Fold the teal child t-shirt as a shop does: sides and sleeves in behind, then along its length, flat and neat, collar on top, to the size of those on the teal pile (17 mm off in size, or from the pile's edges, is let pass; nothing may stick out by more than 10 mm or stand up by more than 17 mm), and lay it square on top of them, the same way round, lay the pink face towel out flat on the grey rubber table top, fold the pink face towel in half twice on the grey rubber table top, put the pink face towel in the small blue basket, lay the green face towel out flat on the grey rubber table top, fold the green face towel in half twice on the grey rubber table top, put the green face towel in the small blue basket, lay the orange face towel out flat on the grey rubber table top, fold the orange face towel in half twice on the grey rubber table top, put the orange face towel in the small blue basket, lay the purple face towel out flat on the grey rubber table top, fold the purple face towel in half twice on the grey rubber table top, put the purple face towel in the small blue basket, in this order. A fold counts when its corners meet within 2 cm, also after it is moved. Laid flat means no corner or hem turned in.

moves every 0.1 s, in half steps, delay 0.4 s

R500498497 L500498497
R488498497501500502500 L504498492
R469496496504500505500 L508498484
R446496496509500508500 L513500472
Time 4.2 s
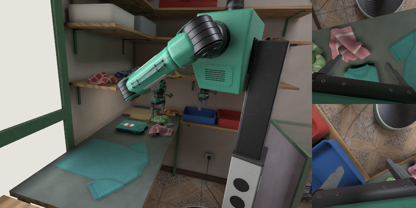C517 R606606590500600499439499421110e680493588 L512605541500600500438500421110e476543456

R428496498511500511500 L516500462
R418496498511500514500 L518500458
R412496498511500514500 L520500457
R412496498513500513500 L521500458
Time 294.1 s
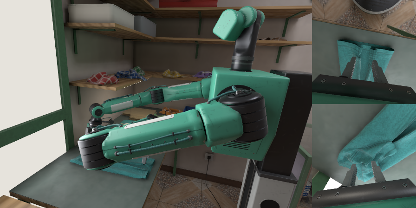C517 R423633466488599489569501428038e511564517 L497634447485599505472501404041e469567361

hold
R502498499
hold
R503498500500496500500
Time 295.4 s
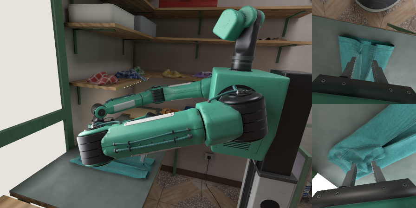C517 R428633463490599487580500440038e512564519 L495632448484599506471501404041e468565361

R498526484
R500516487
R501508492
hold
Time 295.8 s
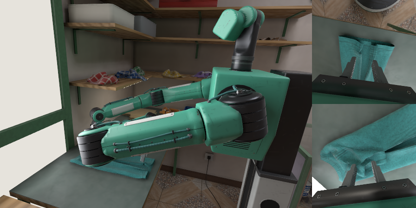C517 R428638462494599487589500454038e511567514 L495632448484599506471501404041e468565361

hold
hold
hold
R502502499
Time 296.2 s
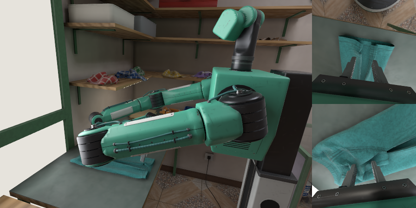C517 R427644458493599487589500455038e510569511 L495632448484599506471501404041e468565361

R502508499
R502510499
R502512499
R500512497
R500512497500500500503
R502512499500498500503
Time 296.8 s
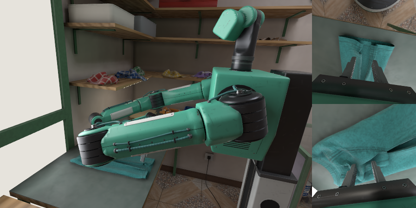C517 R427645458493599487589500455038e510570510 L495632448484599506471501404041e468565361

R502512499500498500503
hold
hold
R503514498
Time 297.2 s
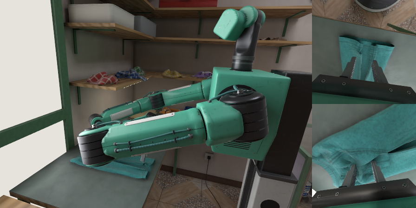C517 R426646458493599487589500455038e510570509 L496632448484598506471501404041e468565361

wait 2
R502498499499500498500
R503484498
R503466498499500498497
R504452499499502498500
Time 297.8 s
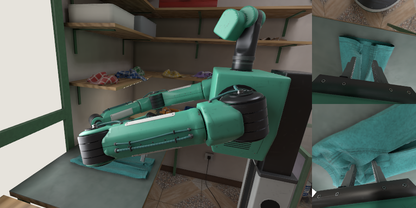C517 R427646458493599488590501456040e510571509 L496632448484598506471501404041e468565361

R504454502500512500500
R505466504498520501500
R505474504497526502500
R505476506497530502500
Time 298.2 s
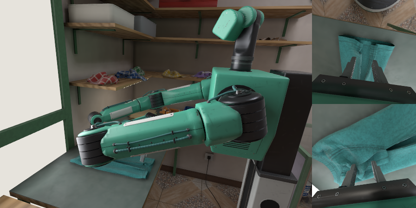C517 R426642458494599487589500455038e510569510 L495632448484599506472501404041e468565361

R506478508497530502503
R509480508497530502500e506490521
R511482511498530501500
R513484513498530501500
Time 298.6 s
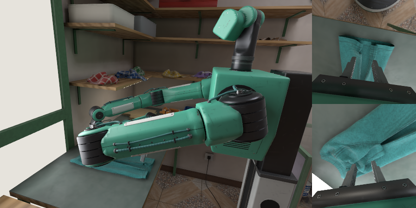C517 R427635459491599487581500441038e511566514 L495632448484599506471501404041e468565361

R514490515498530504500
R515492513498528504500
R513494513498524501500
R509496508498516501500
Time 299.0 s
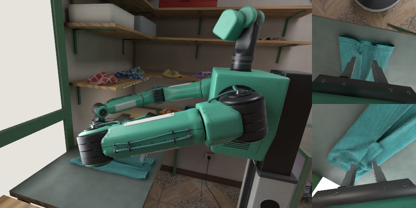C517 R428631461487598488568500426041e512564520 L495632448484599506471501404041e468565361

R505498504498508501500
hold
hold
B501500500
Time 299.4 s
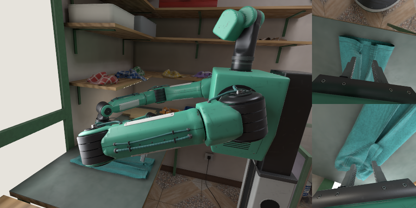C517 R431630464483598489549499413041e515565525 L495632448484599506471501404041e468565361

B508501500
B519503500
B530506500
B537507501
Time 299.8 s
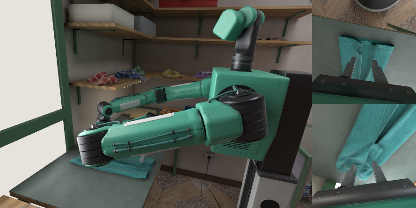C517 R431630464482598489547499412041e516565526 L495632448484599506471501404041e468565361

B537506501
B530505500
B518503500
hold
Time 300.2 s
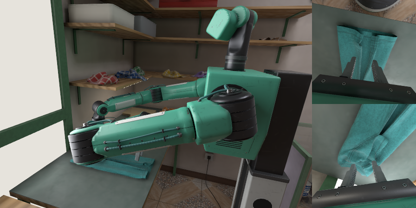C517 R422629465482598489547499412041e508565527 L486632449484598505472501404041e461565362

hold
hold
hold
hold
